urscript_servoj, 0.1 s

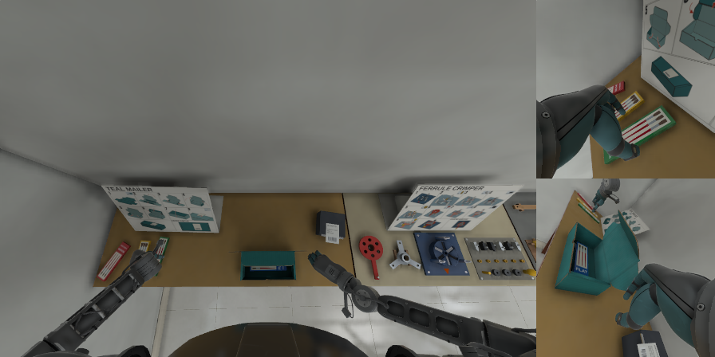R joints -18 70 -65 119 -80 -25 91, 173 -198 878, 32 7 -94, 51 83 24, 16, tips 15 25 124, 15 69 126, 6 43 74, -10 40 66. L joints -42 54 -14 102 -4 -65 129, 187 523 811, 0 0 -100, -15 -99 0, 44, tips 15 -7 124, 15 -86 125, 6 -44 74, -10 -40 66. Torso joints 557. Base. Head 0 69. Camera 216 0 1695, 36 0 -93, 0 -100 0
servoj([-0.3206, 1.2196, -1.1298, 2.0833, -1.4003, -0.4354, 1.5928]) # right
rq_move(211) # right
set_thumb([0.015, 0.025, 0.124]) # right
set_index([0.015, 0.069, 0.126]) # right
set_middle([0.006, 0.043, 0.074]) # right
set_ring([-0.010, 0.040, 0.066]) # right
servoj([-0.7329, 0.9401, -0.2374, 1.7837, -0.0684, -1.1319, 2.2553]) # left
rq_move(139) # left
set_thumb([0.015, -0.007, 0.124]) # left
set_index([0.015, -0.086, 0.125]) # left
set_middle([0.006, -0.044, 0.074]) # left
set_ring([-0.010, -0.040, 0.066]) # left
set_torso([0.557])
set_base([0.000, 0.000, 0.0000])
set_head([-0.0008, 1.1991])

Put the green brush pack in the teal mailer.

rq_move(212) # right
servoj([-0.6502, 0.8648, -0.2924, 1.6638, -0.1199, -1.0770, 2.2373]) # left
set_thumb([0.014, -0.007, 0.124]) # left
set_index([0.015, -0.087, 0.125]) # left
set_middle([0.007, -0.044, 0.073]) # left
